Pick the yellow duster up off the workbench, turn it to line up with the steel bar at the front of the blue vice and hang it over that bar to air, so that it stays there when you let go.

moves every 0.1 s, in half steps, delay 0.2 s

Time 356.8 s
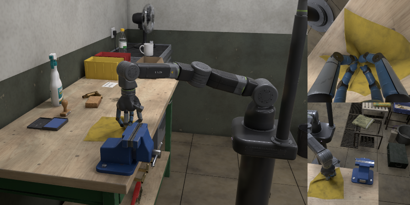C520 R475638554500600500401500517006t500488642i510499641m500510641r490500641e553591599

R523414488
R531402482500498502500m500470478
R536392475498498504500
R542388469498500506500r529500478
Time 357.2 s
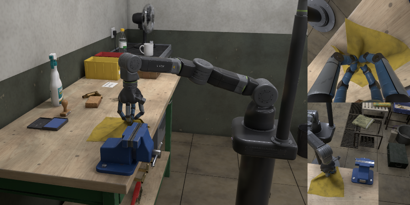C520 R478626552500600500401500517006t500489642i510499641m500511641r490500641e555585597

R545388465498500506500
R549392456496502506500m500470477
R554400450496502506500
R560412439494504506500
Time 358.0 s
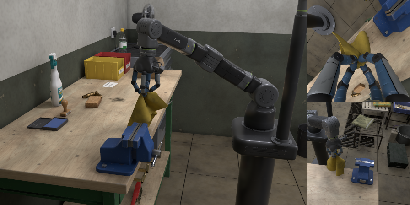C520 R495593537492600496402493519006t500488643i510499641m500510641r490499641e564569592

R524480472
hold
hold
hold
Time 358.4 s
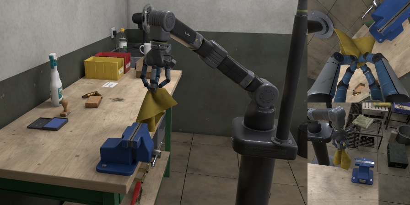C520 R501587529489599494403490521006t500488643i510499641m500510641r490499641e567566590

hold
hold
hold
hold
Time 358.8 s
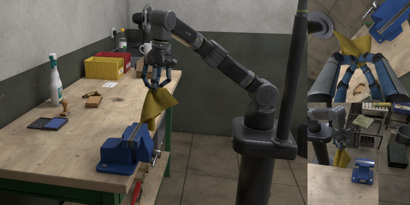C520 R502587529489599494403490521006t500488643i510499641m500510641r490499641e567566590

hold
hold
hold
hold
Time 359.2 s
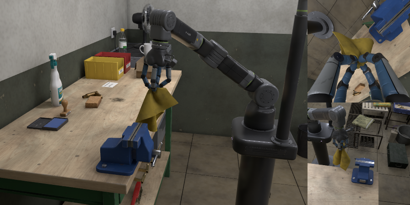C520 R502587529489599494403491521006t500488643i510499641m500510641r490499641e567566590

hold
hold
hold
hold
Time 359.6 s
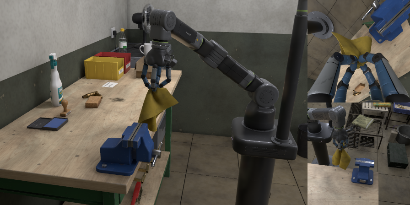C520 R502587529489599494403491521006t500488643i510499641m500510641r490499641e567566590

hold
hold
hold
hold
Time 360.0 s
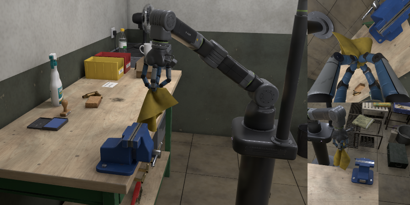C520 R502587529489599494403491521006t500488643i510499641m500510641r490499641e567566590

hold
hold
hold
hold
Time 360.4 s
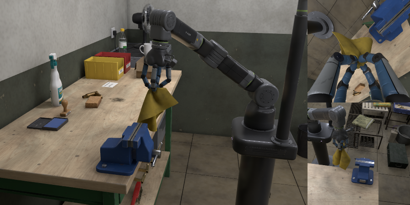C520 R502587529489599494403491521006t500488643i510499641m500510641r490499641e567566590

hold
hold
hold
hold
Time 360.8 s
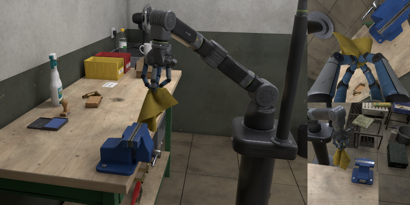C520 R502587529489599494403491521006t500488643i510499641m500510641r490499641e567566590

hold
hold
hold
hold
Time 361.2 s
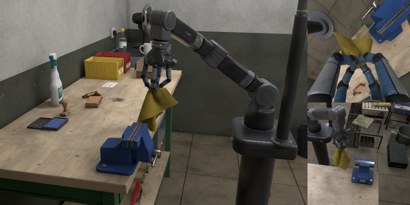C520 R502587529489599494403491521006t500488643i510499641m500510641r490499641e567566590

hold
hold
hold
hold
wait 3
